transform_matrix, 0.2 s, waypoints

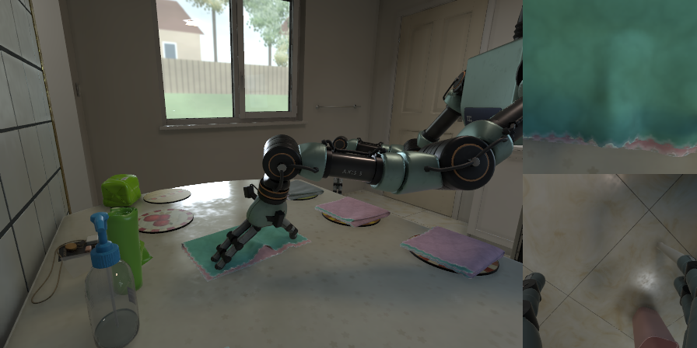R 515 -400 670, 0 0 -100, 0 100 0, 126, tips 0 -75 146, 12 74 147, -12 74 147. L 669 425 762, 26 -16 -95, -61 -79 -3, 126, tips 0 101 126, 12 -99 131, -12 -101 129. Camera 500 945 1074, 28 -93 -24, -96 -29 -1
right matrix: -1.000 0.000 -0.002 0.515 0.000 1.000 -0.001 -0.400 0.002 -0.001 -1.000 0.670; gripper: 0.126; thumb: 0.000 -0.075 0.146; index: 0.012 0.074 0.147; middle: -0.012 0.074 0.147
left matrix: 0.751 -0.608 0.260 0.669 -0.586 -0.794 -0.163 0.425 0.305 -0.030 -0.952 0.762; gripper: 0.126; thumb: 0.000 0.101 0.126; index: 0.012 -0.099 0.131; middle: -0.012 -0.101 0.129

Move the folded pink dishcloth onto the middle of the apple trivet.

right matrix: -1.000 -0.001 -0.001 0.515 -0.001 1.000 -0.001 -0.400 0.001 -0.001 -1.000 0.650
left matrix: 0.751 -0.607 0.260 0.669 -0.586 -0.794 -0.159 0.426 0.303 -0.033 -0.952 0.758; thumb: 0.000 0.098 0.128; middle: -0.012 -0.099 0.131
